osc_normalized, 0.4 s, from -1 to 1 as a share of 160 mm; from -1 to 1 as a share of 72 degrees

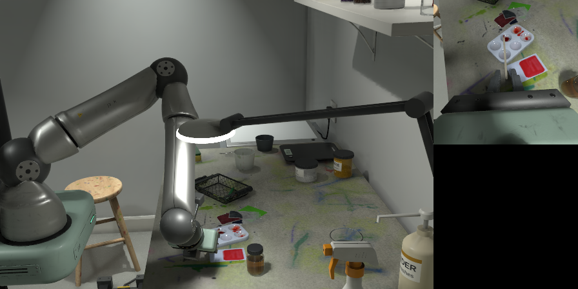R 429 64 30, 22 70 -68, 96 -29 0, 22. Base. Camera 473 -1032 698, 0 94 -34, 100 -1 -4

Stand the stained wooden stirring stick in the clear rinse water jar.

[0.015, 0.036, -0.050, -0.002, 0.006, 0.002, 0.65, 0.000, 0.000, 0.000]
